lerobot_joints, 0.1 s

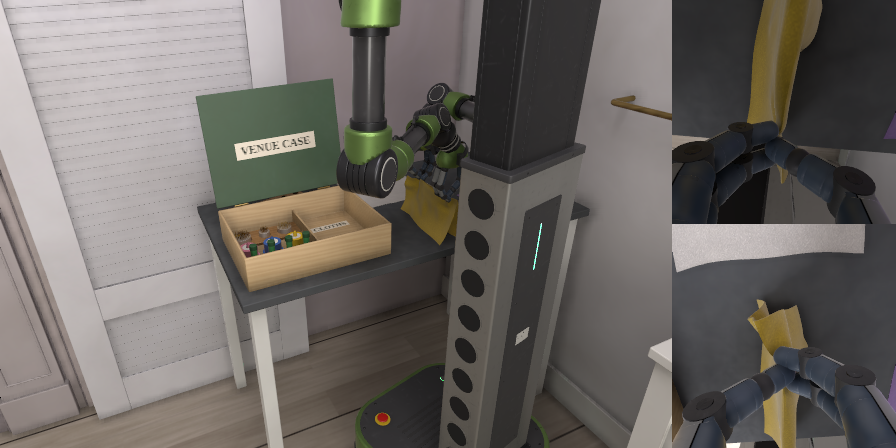R joints 5 -22 118 39 -89 100, 335 -172 125, 0 0 -100, -22 -98 0, 0, tips 0 0 140, 12 1 144, -12 8 144. L joints -68 -11 109 24 -66 142, 180 -136 125, 0 0 -100, -22 -98 0, 0, tips 0 -5 140, 12 -13 145, -12 -12 145. Torso joints 768. Base. Camera -668 861 715, 72 -51 -46, -60 -80 -4
{"right_j1.pos": 4.6, "right_j2.pos": -22.1, "right_j3.pos": 118.3, "right_j4.pos": 39.4, "right_j5.pos": -89.4, "right_j6.pos": 100.1, "right_grip.pos": 0, "right_thumb_x.pos": 0.0, "right_thumb_y.pos": -0.3, "right_thumb_z.pos": 140.3, "right_index_x.pos": 11.5, "right_index_y.pos": 0.9, "right_index_z.pos": 144.3, "right_middle_x.pos": -11.5, "right_middle_y.pos": 7.8, "right_middle_z.pos": 143.8, "left_j1.pos": -68.0, "left_j2.pos": -11.1, "left_j3.pos": 109.5, "left_j4.pos": 23.8, "left_j5.pos": -65.5, "left_j6.pos": 142.0, "left_grip.pos": 0, "left_thumb_x.pos": 0.0, "left_thumb_y.pos": -5.4, "left_thumb_z.pos": 139.6, "left_index_x.pos": 11.5, "left_index_y.pos": -12.7, "left_index_z.pos": 144.8, "left_middle_x.pos": -11.5, "left_middle_y.pos": -11.9, "left_middle_z.pos": 144.6, "t1.pos": 768.5, "forward.pos": 0.0, "left.pos": 0.0, "turn_left.pos": 0.0}

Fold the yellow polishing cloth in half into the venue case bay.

{"right_j1.pos": 3.2, "right_j2.pos": -21.2, "right_j3.pos": 122.7, "right_j4.pos": 39.3, "right_j5.pos": -92.7, "right_j6.pos": 104.5, "right_grip.pos": 0, "right_thumb_x.pos": 0.0, "right_thumb_y.pos": 17.7, "right_thumb_z.pos": 128.9, "right_index_x.pos": 11.5, "right_index_y.pos": -17.3, "right_index_z.pos": 133.7, "right_middle_x.pos": -11.5, "right_middle_y.pos": -6.8, "right_middle_z.pos": 136.6, "left_j1.pos": -67.2, "left_j2.pos": -11.2, "left_j3.pos": 114.4, "left_j4.pos": 23.5, "left_j5.pos": -70.4, "left_j6.pos": 143.3, "left_grip.pos": 0, "left_thumb_x.pos": 0.0, "left_thumb_y.pos": -22.1, "left_thumb_z.pos": 128.3, "left_index_x.pos": 11.5, "left_index_y.pos": 6.3, "left_index_z.pos": 135.8, "left_middle_x.pos": -11.5, "left_middle_y.pos": 6.3, "left_middle_z.pos": 136.4, "t1.pos": 768.5, "forward.pos": 0.0, "left.pos": -0.1, "turn_left.pos": 0.0}
